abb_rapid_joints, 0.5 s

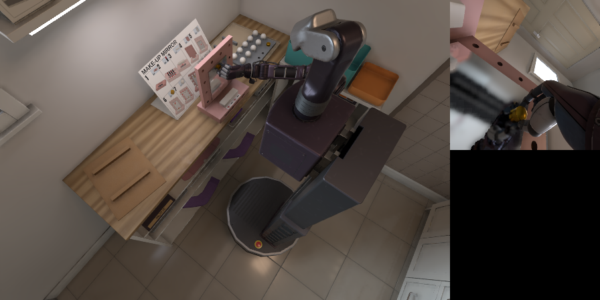R joints 7 54 -28 98 6 24 -39, 528 -222 1032, 100 5 0, -5 99 16, 7, tips 4 24 103, 17 53 104, 6 36 57, -8 34 51, -17 34 46. Torso joints 781. Base. Camera -18 352 1817, 30 -31 -90, -77 -64 -4
MoveAbsJ [6.6,54.1,-28.5,97.5,6.0,23.6,-38.7], vmax, fine, tool0;
g_MoveTo 7.4;
Set_thumb [4.4,24.5,103.0];
Set_index [16.8,52.8,104.4];
Set_middle [5.8,36.2,56.7];
Set_ring [-7.9,33.7,51.0];
Set_little [-17.4,33.7,46.0];
Set_torso [780.7];
Set_base [0.0,0.0,0.0];

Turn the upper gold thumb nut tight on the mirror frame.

MoveAbsJ [2.4,31.8,-20.4,85.1,31.8,47.4,-21.3], vmax, fine, tool0;
g_MoveTo 0.0;
Set_thumb [15.8,28.1,103.2];
Set_index [12.7,51.8,104.3];
Set_middle [5.8,37.2,53.1];
Set_ring [-8.8,34.7,48.1];
Set_little [-17.6,34.6,42.8];
Set_base [0.0,-0.1,0.0];
